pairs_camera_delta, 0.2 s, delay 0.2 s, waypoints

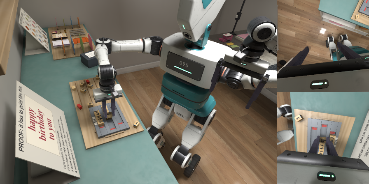R -149 114 957, -5 77 63, -92 21 -32, 29. L 346 16 708, -5 77 63, -76 -43 48, 128. Base. Camera 779, 5 -77 -63

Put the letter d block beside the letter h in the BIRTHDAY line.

R: position x=-1 y=+6 z=+4 rotation rx=+0.0 ry=-0.2 rz=-0.1 grip=-29 | L: position x=+0 y=-1 z=+0 | base forward=-1 left=+0 turn_left=+0.0
